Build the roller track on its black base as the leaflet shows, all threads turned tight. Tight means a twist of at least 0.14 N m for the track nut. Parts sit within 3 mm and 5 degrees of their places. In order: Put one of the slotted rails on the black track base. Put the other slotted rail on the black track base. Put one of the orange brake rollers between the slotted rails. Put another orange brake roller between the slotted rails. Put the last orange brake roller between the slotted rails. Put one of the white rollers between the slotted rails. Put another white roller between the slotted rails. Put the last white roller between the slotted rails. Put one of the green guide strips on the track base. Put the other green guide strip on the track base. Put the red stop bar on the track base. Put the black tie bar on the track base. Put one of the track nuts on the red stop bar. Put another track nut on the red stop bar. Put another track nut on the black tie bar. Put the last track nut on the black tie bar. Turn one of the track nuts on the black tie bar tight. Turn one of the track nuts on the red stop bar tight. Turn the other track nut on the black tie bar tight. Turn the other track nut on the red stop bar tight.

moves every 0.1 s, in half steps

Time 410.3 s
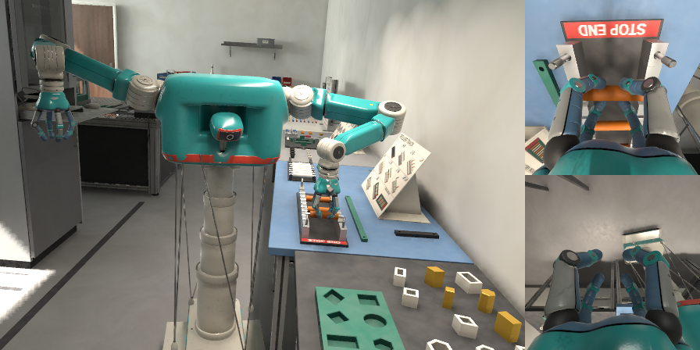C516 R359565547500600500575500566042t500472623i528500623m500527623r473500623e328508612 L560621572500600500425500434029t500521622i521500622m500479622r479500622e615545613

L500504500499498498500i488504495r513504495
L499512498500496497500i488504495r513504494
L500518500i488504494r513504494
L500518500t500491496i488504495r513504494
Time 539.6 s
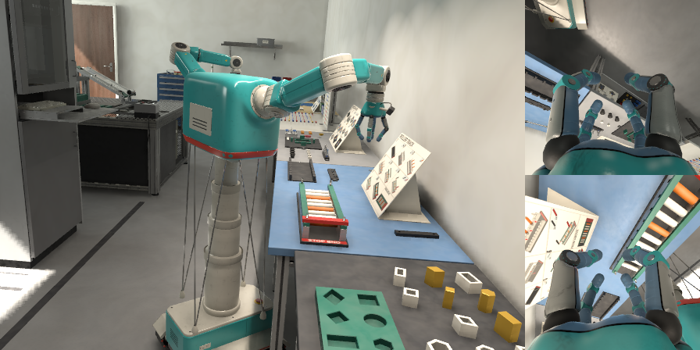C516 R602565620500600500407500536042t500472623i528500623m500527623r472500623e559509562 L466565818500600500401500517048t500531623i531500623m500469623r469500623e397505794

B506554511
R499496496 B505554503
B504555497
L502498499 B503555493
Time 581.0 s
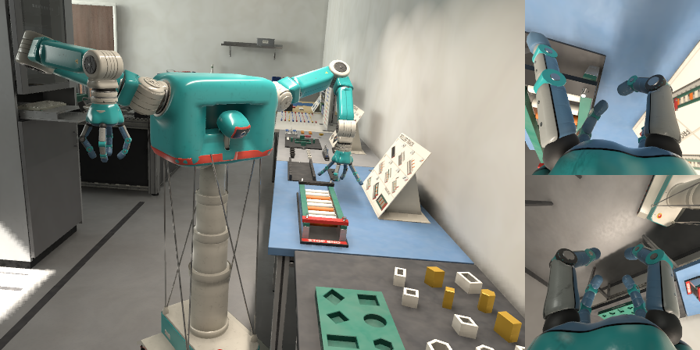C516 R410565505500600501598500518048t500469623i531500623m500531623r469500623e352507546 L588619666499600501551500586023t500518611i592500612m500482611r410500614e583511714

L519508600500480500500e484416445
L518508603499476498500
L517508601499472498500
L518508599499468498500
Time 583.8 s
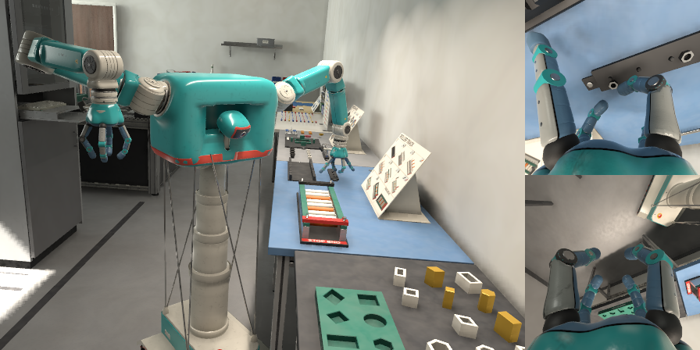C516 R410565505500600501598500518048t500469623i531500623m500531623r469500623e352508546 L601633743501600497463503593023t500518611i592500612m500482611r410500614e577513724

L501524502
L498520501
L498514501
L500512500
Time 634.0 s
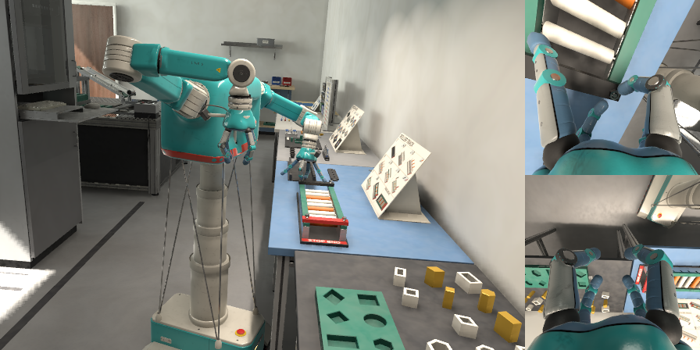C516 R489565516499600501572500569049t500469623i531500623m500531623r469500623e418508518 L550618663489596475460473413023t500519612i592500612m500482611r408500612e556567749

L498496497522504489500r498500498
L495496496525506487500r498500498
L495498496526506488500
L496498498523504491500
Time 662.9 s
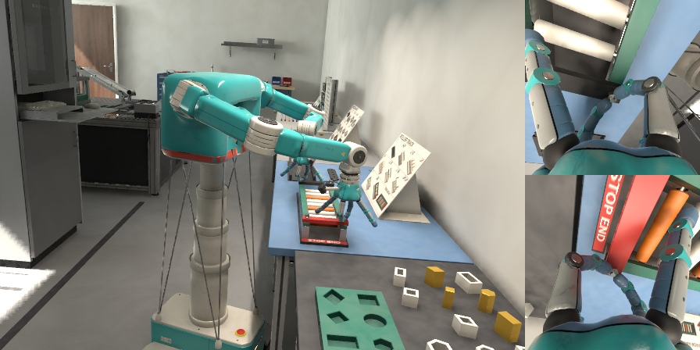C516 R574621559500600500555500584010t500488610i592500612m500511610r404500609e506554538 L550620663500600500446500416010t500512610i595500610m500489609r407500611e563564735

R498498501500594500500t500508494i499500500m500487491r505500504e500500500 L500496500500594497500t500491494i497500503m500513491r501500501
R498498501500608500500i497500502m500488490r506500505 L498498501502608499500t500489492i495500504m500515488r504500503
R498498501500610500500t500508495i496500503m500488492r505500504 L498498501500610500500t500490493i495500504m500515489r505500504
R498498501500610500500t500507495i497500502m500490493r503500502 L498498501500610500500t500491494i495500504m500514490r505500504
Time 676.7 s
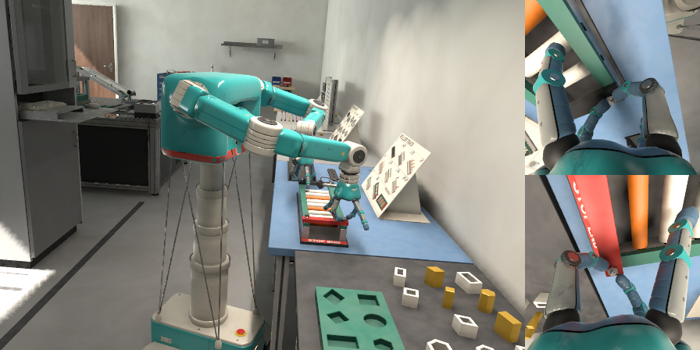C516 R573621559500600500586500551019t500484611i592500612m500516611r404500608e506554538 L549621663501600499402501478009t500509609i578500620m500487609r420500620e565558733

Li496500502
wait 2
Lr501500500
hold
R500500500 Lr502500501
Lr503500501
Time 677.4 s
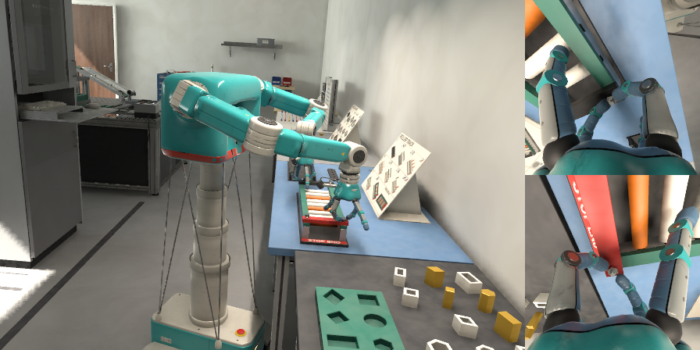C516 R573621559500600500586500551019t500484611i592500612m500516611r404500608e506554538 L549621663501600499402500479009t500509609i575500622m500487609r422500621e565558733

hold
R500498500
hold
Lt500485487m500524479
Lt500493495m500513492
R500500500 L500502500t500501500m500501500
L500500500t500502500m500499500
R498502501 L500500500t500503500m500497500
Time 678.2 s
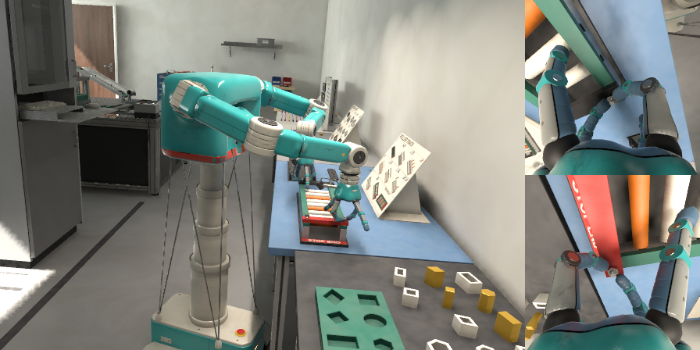C516 R574621559500600500586500551019t500484611i592500612m500516611r404500608e506554539 L549621663501600499402500480010t500510609i575500622m500487609r424500622e565558733

R498502501 L500498500
R498502501 L498496501
R498502501 L498494501500502500500
R498504501 Lt500502501i505500498m500501501r495500498
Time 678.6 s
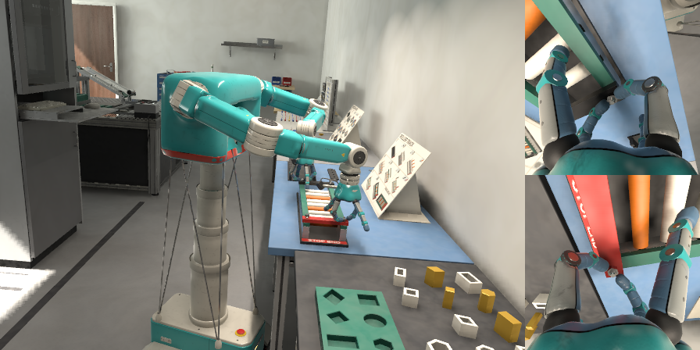C516 R574621559500600500586500551018t500484611i592500612m500516611r404500608e506554539 L549621663500600499402500481014t500513609i575500622m500484609r424500622e565558733

Rm500501501 Lt500503501i513500493m500500501r489500494
Lt500503501i514500492r488500493
Rt500499501m500496501 Lt500502501i511500493m500499501r489500493
Li509500493r490500493
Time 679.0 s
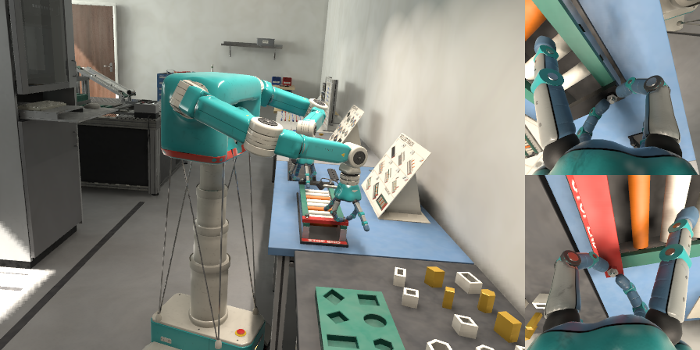C516 R574621559500600500586500551018t500484611i592500612m500515611r404500608e506554539 L549621663501600499402500481017t500516611i589500615m500485610r413500615e565558733

Rm500496501 Li507500494r492500494
Rm500496500
Rm500496500 Lr497500497
Rm500496501
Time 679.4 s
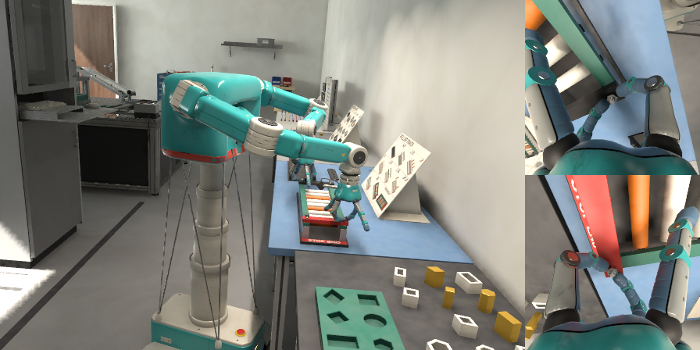C516 R574621559500600500586500551013t500484611i592500612m500510611r404500608e506554539 L549621663500600499402500481018t500516611i595500609m500484611r405500609e565558733

Rt500505497i503500497m500493495r501500501
Rt500513491i501500499m500483485r502500502
Rt500518485i498500501m500476474r504500504
Ri496500503r505500504
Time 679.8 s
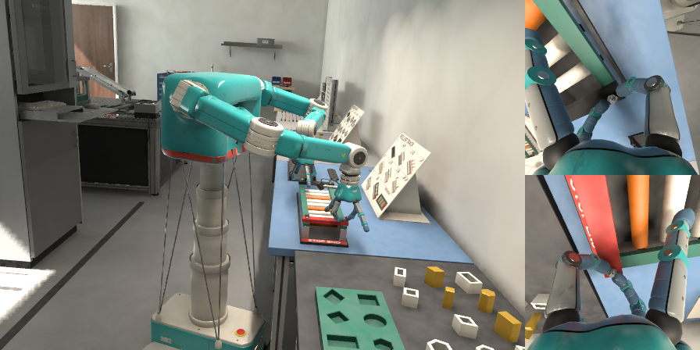C516 R574622559500600500586500551009t500486609i589500614m500509609r406500610e506554539 L550621663500600499402500481018t500516611i596500609m500484611r404500608e565558733

R496502498500510500500t500517486i496500503m500475474r505500504
R496502498500538500500i498500502r505500504
R496502498500564500500t500517486r505500504e499500498
R496502498498576501500r506500504
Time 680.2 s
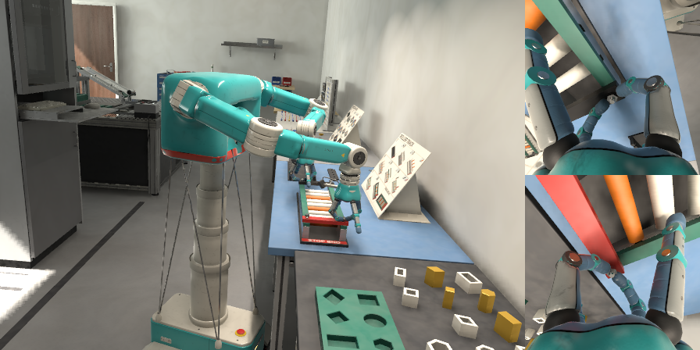C516 R574622559500600500598500521008t500487609i585500617m500509610r412500615e506554539 L549621663500600499402500481018t500516611i596500609m500484611r404500608e565558733

R496502501498576501500
R496502501500564500500i499500501r506500504
R496502501501554502500i498500501r506500503
R496504501501546502500
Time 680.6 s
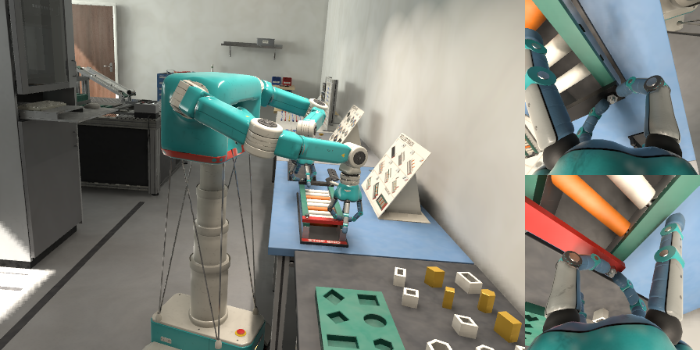C516 R574622559500600500597500478009t500486610i584500618m500509610r419500620e506555539 L549621663500600499402500481018t500516611i596500609m500484611r404500608e565558733

R496504501500536500500
R496504501500522500500t500518484i502500498r504500502
R497504502
hold
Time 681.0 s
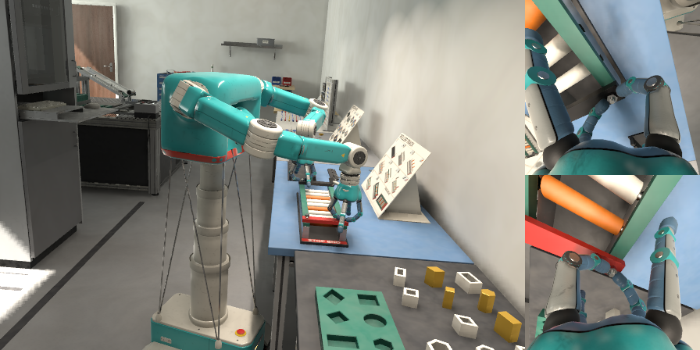C516 R574621559500600500594500466010t500486610i580500621m500509610r424500622e506556539 L549621663500600499402500481018t500516611i596500609m500484611r404500608e565558733

hold
Rt500512490i503500498m500481483
R497502502t500503498i501500500m500494497
R497500502t500499500m500501500r499500500
R497498502t500497500m500502500
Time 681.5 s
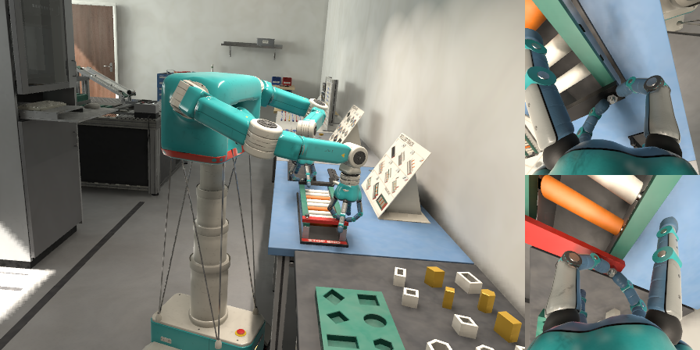C516 R574621559500600500594500466011t500485610i580500621m500510610r423500622e506556539 L549621663500600499402500481018t500516611i596500609m500484611r404500608e565558733

Rt500496500m500504500
R498496501i499500500
R498494501i503500498m500505500r497500498
Ri502500499
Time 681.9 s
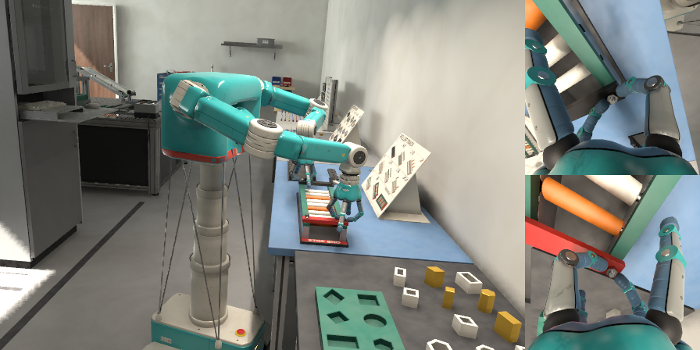C516 R574621559500600500594500465019t500482610i581500620m500514610r422500621e506556539 L550621663500600499402500481018t500516611i596500609m500484611r404500608e565558733

Rt500502501i508500495r491500494
Ri509500494m500501501r489500493
Ri509500493r487500491
Ri506500495r489500493
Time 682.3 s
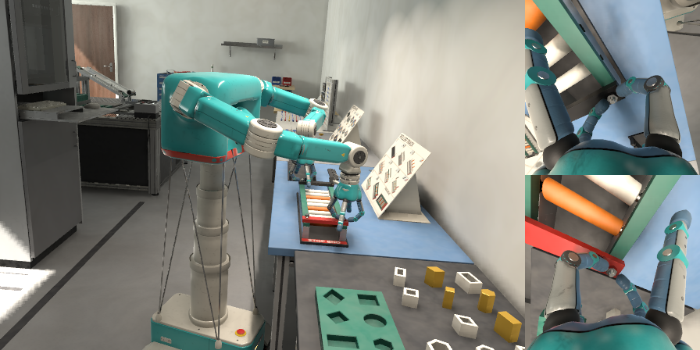C516 R574621559500600500594500465019t500484611i589500614m500516611r410500613e506555539 L550621663500600499402500481018t500516611i596500609m500484611r404500608e565558733

R497494500 L500494500
R497480500i504500497r496500497 L500480500
R493464500t500498500m500502500r498500498 L504464499t500502500m500498500
R470460502500502500500i504500497e480476470 L527462500500494500500
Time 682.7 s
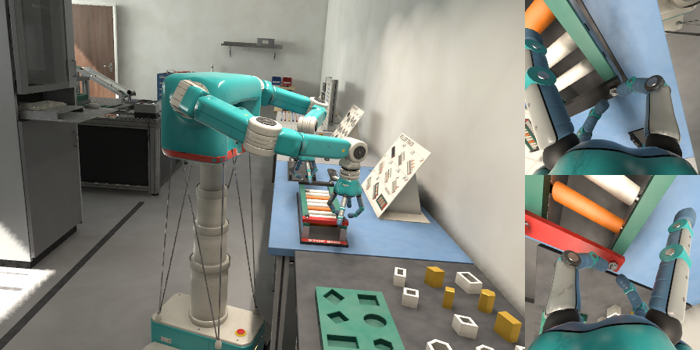C516 R573616559500600500594500465020t500483611i592500612m500517611r405500609e505554537 L551616663500600499402500481020t500517611i596500609m500483611r404500608e566555734

R444466504i503500497 L555468497500488500500
R421480503500504500500i503500497 L576480496500484500500
R411492503500506500500i503500497 L588490498500484500500
R412498505i504500496 L588496498500484497500
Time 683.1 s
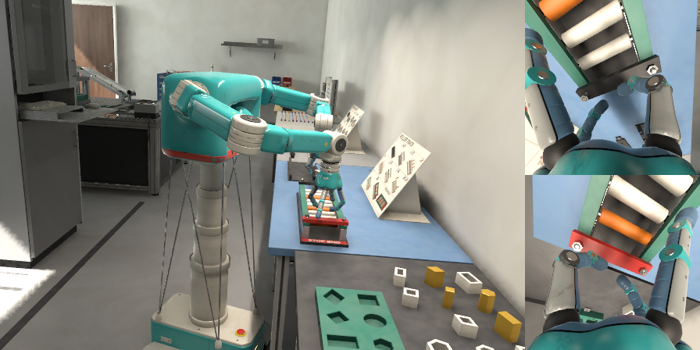C516 R556613560500600500592500462023t500482611i592500612m500518611r404500609e495551526 L568613662500600500405500470022t500518611i596500609m500482611r404500608e567551735

R420498506500504500500 L578498498500484497500
R441502504 L556502499499488498500
R464506502500502500500 L534506500500492500500
R482504503 L516506501
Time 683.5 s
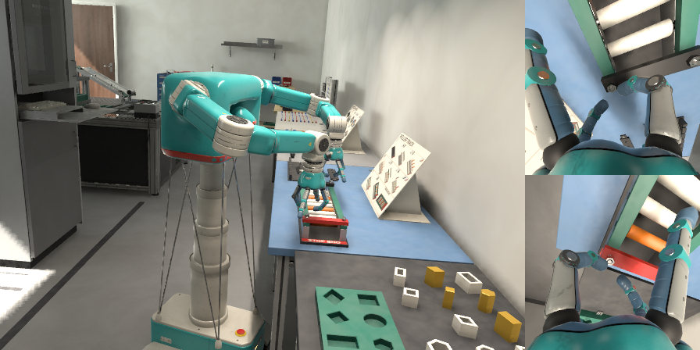C516 R545615561500600500592500460023t500482611i592500612m500518611r404500608e486551520 L579614661500600500408500462022t500518611i596500609m500482611r404500608e567551733

hold
hold
hold
hold
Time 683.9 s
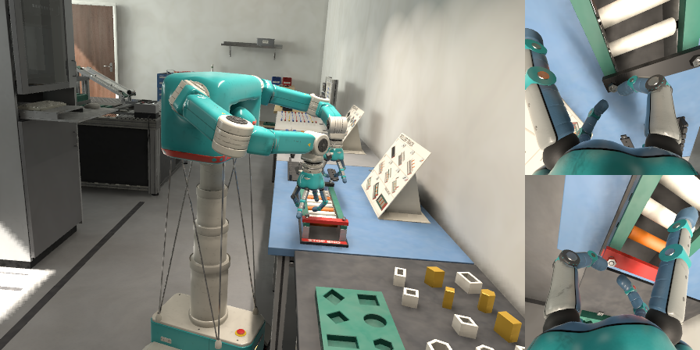C516 R544615561500600500592500460023t500482611i592500612m500518611r404500608e486551520 L579614662500600500407500462022t500518611i596500609m500482611r404500608e567551733

R498510501502500499500 L497510500
R496524501 L497522500
R496530501 L497526500
R498526501500492500500m500499500 L497522500500496500500t500499500m500501500
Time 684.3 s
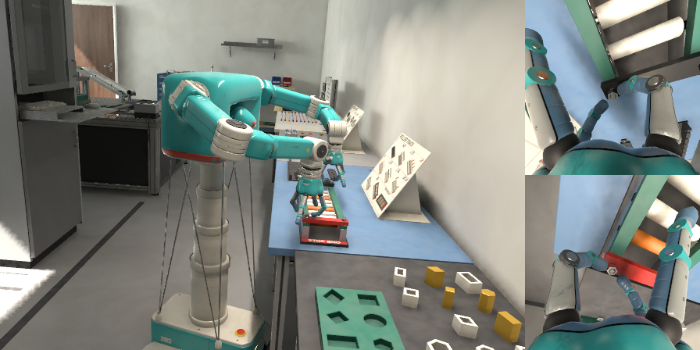C516 R544620561500600500592500461023t500482611i592500612m500518611r404500608e485554520 L578619661500600500408500462022t500518611i596500609m500482611r404500608e567553732

R498514501500456500500t500503499i503500497m500496498r501500501e503498500 L498512501500478500500t500497499i499500501m500504498r500500501
R498502501499418498500t500501500i504500496m500499500r499500500e503486498 L498502501500460500500t500499500i501500500m500501500r499500500
R498496501499398498500t500503499i503500497m500496498r501500501 L498496501500450500500t500497499i499500501m500504498r501500501
R498496501500394500500t500500501i502500498m500500501r499500500 L497496500500448500500t500500501i501500500m500500501r501500500
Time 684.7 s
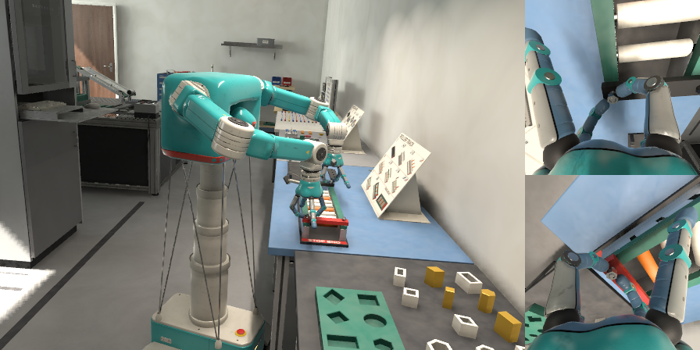C516 R544621561501600501598499520017t500484611i592500612m500515610r405500609e486553520 L578620661500600500423500436016t500515610i595500610m500485610r405500609e566555732

R499496498500394500500 L500498500500448500500m500499501
R499498498499394498500t500503501i505500496m500497501r499500499 L500498500500448500500t500497500m500502501r498500498
R498498501499394498500t500503498m500496498 L498496501500448500500t500498498i500500499m500503498
R498496501498408501500t500508494i503500498m500487491r504500503 L497496500500458500500t500492494i497500503m500512492r499500499
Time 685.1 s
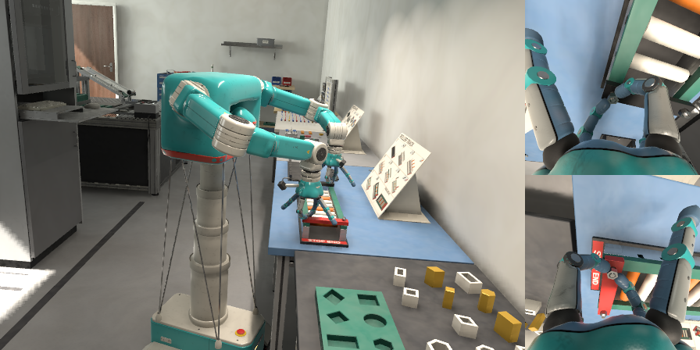C516 R544621561500600501556499583012t500487610i594500610m500512610r404500609e486551520 L579620661499600500452500412013t500514610i595500609m500487610r407500611e566557732

R498496501498482501500t500513490i498500502m500481485r505500504 L497498500500514500500t500499499i501500500m500502499r497500497
R498498501500562500500t500511493i494500505m500484488r505500504e500500500 L498498501500574500500t500494497i498500502m500508495r499500499
R498496501502602499500t500509495m500487492r505500504 L498496501499604498500t500490494i496500503m500515490r501500501
R498496501502610499500t500508496i494500504m500489493r505500504 L498496501499610498500t500489492i494500505m500516487r503500503
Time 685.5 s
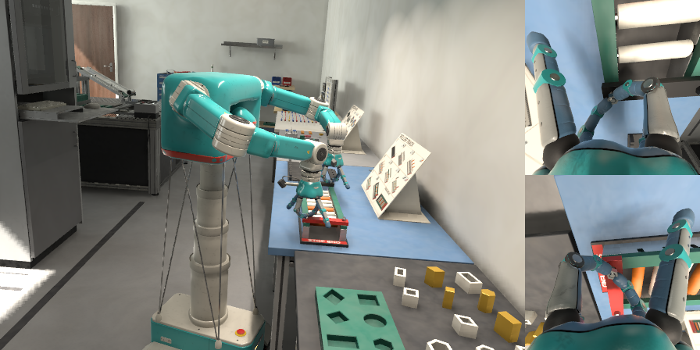C516 R544621561500600501586499552007t500489609i590500614m500510609r410500614e487551520 L578620661500600500415500448007t500511609i591500613m500490608r409500613e566555732

R498496501500610500500t500507495i495500503m500490493r506500504 L498496501500610500500t500490493i495500504m500515489r504500503
R498496501500610500500t500506496i496500503m500491494r506500504 L498496501500610500500t500492495i495500503m500512492r505500504
R498498501502610499500t500505497i494500503m500493496r506500504 L498496501500610500500t500495497i496500503m500508496r505500504
R498498501502610499500t500504497i495500503m500494496r506500503e498508501 L500496503500610500500t500495497
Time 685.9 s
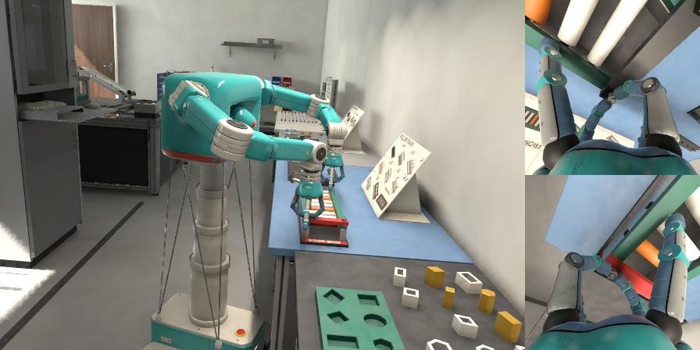C516 R544621561501600501596499473008t500489610i583500619m500510610r417500618e486554520 L578620661500600500404500527008t500511609i585500617m500490609r414500617e567552732

R498498501503610500500t500503498i497500502m500495497r505500503 L500496503500610500500t500495497i497500502r502500501
R498496501501610502500t500502498i498500501m500496497r502500501 L500498500500610500500t500497499i498500501m500504498
R498498501500610500500t500501499i500500499m500498499r498500499 L498498501500610500500t500499499i501500500m500502499r499500499
R498498501500594500500t500499500i501500499m500501500r497500498 L498498501500594500500t500500499m500499500
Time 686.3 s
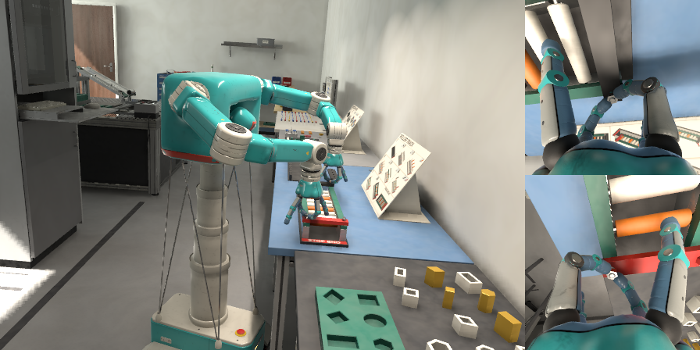C516 R544621561501600500548500412010t500488610i580500620m500511610r419500619e485557521 L578620661499600500452500588009t500512610i585500618m500489610r416500618e568550731

R497498500500520500500t500498500m500502500 L500498503500518500500t500502499m500498499
R498498501500438500500t500497500m500503500 L498498501500438500500t500503499m500498499
R498496501499398498500r499500500e502482496 L498498501500398500500t500502500
R498496501499390498500t500499500m500501500 L497496500500392500500m500499500
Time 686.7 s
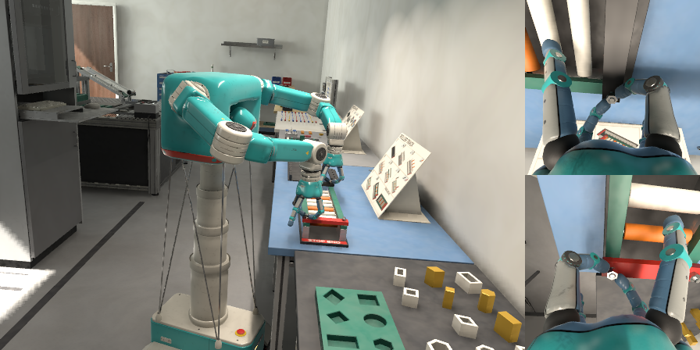C516 R544621561501600500580499440015t500485610i582500618m500514610r417500618e485556521 L579620661499600500420500560014t500514609i584500618m500486609r415500617e567550732

R498496501500390500500 L497496500500390500500
R500498500498390501500t500499500i507500496m500501500r494500496 L497498500500390500500
R499496498497390500500t500499501i509500494r493500495 L500498500500390500500i504500497r499500499
R498498501499390498500i509500493m500502501r493500494 L500498500500390500500t500501501m500499501r493500496
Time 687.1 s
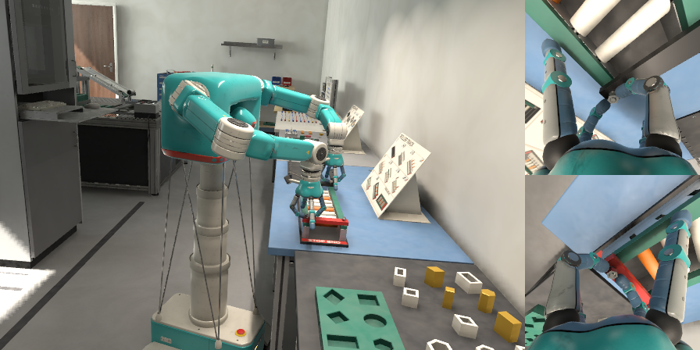C516 R544621561501600501599499517017t500484611i590500614m500515610r412500615e486553520 L579620661499600500402499483015t500515610i584500618m500486609r415500617e567553732

R498498501500390500500i504500497r493500494e504484499 L497498500500390500500i509500493m500498501r491500494
R500496500498390501500t500504500i507500494m500497501r493500494 L497496500500392500500t500497501i512500490m500502502r490500492
R500496500498390501500t500502499i506500495m500497498r495500496 L498496501502390499500t500498499i511500491m500502499r494500495
R498498501500406500500t500508495i502500498m500487492r501500501 L498498501502404499500t500492495i506500495m500512493r501500500
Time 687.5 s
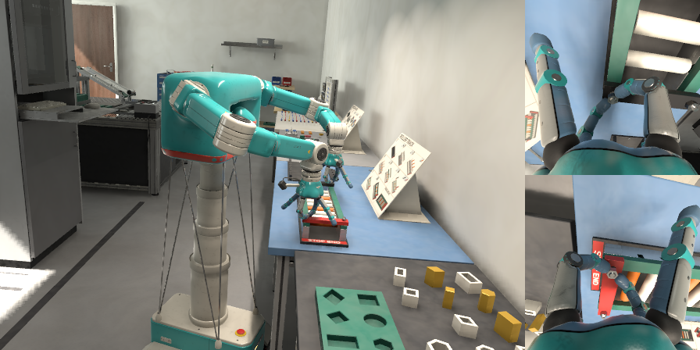C516 R544621561500600501556499583013t500487610i594500610m500513610r405500609e487550520 L578620661500600501444500417012t500513610i592500613m500487610r405500609e566556732

R497498500500482500500t500513490i498500502m500481484r504500503 L498498501500482500500t500499499i505500495m500502499r499500499
R497496500500562500500i494500505m500484488r505500504 L498496501499562498500t500495497i502500498m500508495r502500502
R498496501500602500500t500509494m500486491r505500504 L498496501499602498500t500491494i499500500m500513491r503500503
R498496501502610499500t500508495i495500504m500488492r505500504e496504498 L498496501500610500500i497500502r505500504
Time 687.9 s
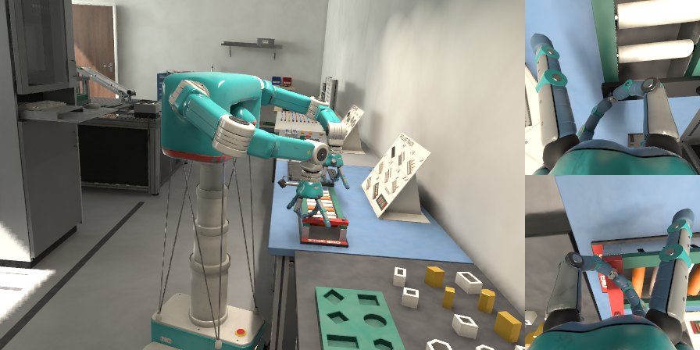C516 R544621561500600501586500552007t500489609i589500614m500510608r410500614e487552520 L578620661500600500415500448007t500511609i589500614m500490609r407500612e566555732

R498496501502610499500t500507495i495500503m500489493r506500504 L498496501500610500500t500491495i497500502m500512492r505500504
R498496501500610500500t500506496m500490494r506500504 L498496501500610500500t500493495i498500501m500511493r505500504
R498496501500610500500i497500502m500491494r506500503 L498496501500608500500t500493496i499500500m500510494r506500504
R498496501502610499500t500505497i495500503m500492495r506500503 L500498503500610500500t500494496m500509494
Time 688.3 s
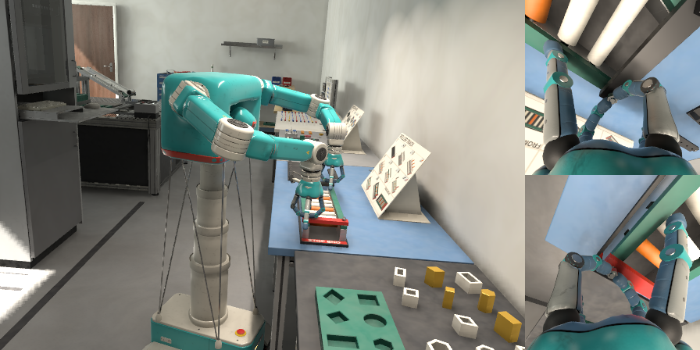C516 R544621561501600501596500473008t500489610i585500617m500510609r418500618e486553520 L578620661500600500404500526007t500511610i582500619m500490609r414500617e567552732

R498498501502610499500t500504497i495500503m500493496r506500503 L500496500500610500500t500495497m500508495r504500503
R498498501500610500500t500503498i498500501m500495497r503500502e500510503 L500496500500610500500t500497498i503500498m500505497r502500501
R498498501500610500500t500501499i502500499m500498499r499500500 L500498503500610500500t500499499i502500499m500502499r499500500
R498496501502594499500t500499500i504500498m500501500r497500498 L500498503500594500500t500500499i501500499m500499500
